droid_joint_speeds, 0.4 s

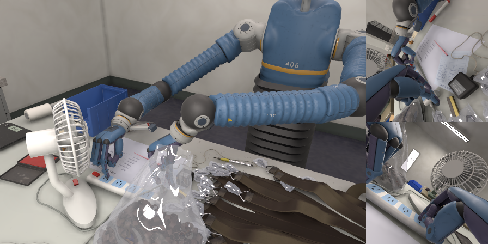R joints 54 41 -36 87 -149 39 -147, 989 -358 787, 53 18 -83, 84 1 54, 0, tips 22 47 90, 16 38 141, 6 35 80, -9 31 71. L joints 93 3 -83 54 93 -60 -44, 937 -184 797, 21 12 -97, -6 99 10, 13, tips 17 -23 144, 14 -64 143, 6 -38 70, -9 -36 58. Torso joints 233. Camera 1455 145 1300, -78 -42 -46, -48 88 2

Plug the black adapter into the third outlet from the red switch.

[-0.02, -0.01, -0.01, -0.03, -0.01, -0.04, 0.00, 1.00, 0.000, 0.000, 0.000, -0.002, 0.008, 0.003, 0.000, 0.000, 0.000, 0.000, 0.000, 0.000, 0.03, 0.37, -0.03, 0.79, -0.22, 0.14, 0.38, 0.69, -0.002, 0.036, -0.002, 0.001, -0.031, -0.001, 0.002, 0.007, 0.012, 0.000, 0.006, 0.023, -0.001]
